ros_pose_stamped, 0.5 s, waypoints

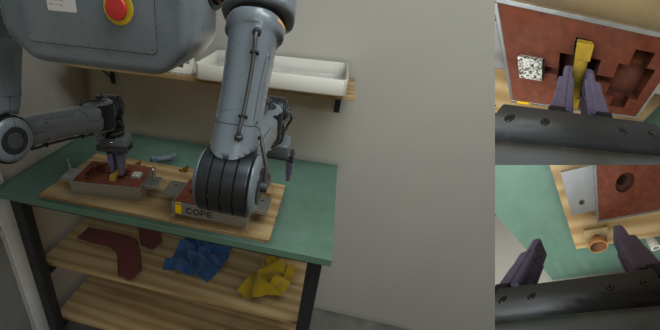R 275 -246 160, 30 0 -95, 0 100 0, 94. L 282 237 72, 0 0 -100, -14 99 0, 15. Base. Camera -600 -371 651, 86 19 -47, 24 -97 5
right_pose: {position: {x: 0.2753, y: -0.2463, z: 0.1601}, orientation: {x: 0.002, y: 0.989, z: 0.000, w: 0.150}}
right_gripper: {position: 0.0940}
left_pose: {position: {x: 0.2825, y: 0.2368, z: 0.0723}, orientation: {x: -0.069, y: 0.998, z: 0.001, w: 0.002}}
left_gripper: {position: 0.0153}
base: {forward: 0.0000, left: 0.0000, turn_left: 0.000}

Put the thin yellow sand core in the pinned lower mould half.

right_pose: {position: {x: 0.2754, y: -0.2465, z: 0.1601}, orientation: {x: 0.002, y: 0.989, z: 0.000, w: 0.150}}
left_pose: {position: {x: 0.2825, y: 0.2369, z: 0.0674}, orientation: {x: -0.068, y: 0.998, z: 0.000, w: -0.004}}
left_gripper: {position: 0.0000}
